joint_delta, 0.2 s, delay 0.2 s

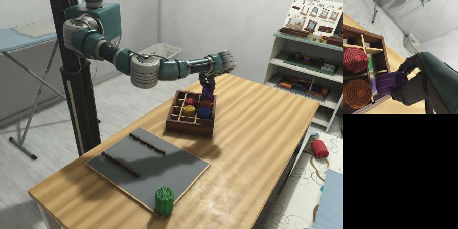R joints 81 22 -84 65 127 -81 -109, 566 39 118, 13 31 -94, -79 61 9, 34, tips 17 21 125, 21 71 126, 4 70 126, -10 40 66, -21 39 59. Torso joints 635. Base. Camera 688 -1043 689, -21 80 -56, 96 28 4

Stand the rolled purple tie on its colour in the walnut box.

R466495500487482514475497t500502500i500499499m500500499r500500500l500500500 B500500500
